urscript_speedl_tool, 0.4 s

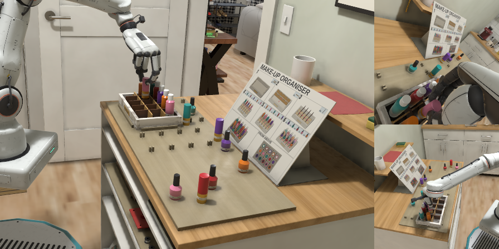R -118 523 1608, 1 100 -1, 78 -2 -62, 19, tips 21 46 176, 34 86 178, 8 87 177, -15 61 80, -31 59 72. Camera 668, 3 40 92, 100 -8 0

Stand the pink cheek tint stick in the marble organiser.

speedl(in_tool([0.001, 0.000, 0.081, 0.00, 0.00, 0.00]), a=5)
rq_move(247)
set_thumb([-0.003, -0.002, 0.002])
set_index([-0.002, -0.004, -0.001])
set_middle([0.000, 0.000, 0.000])
set_ring([0.000, 0.000, 0.000])
set_little([0.000, 0.000, 0.000])
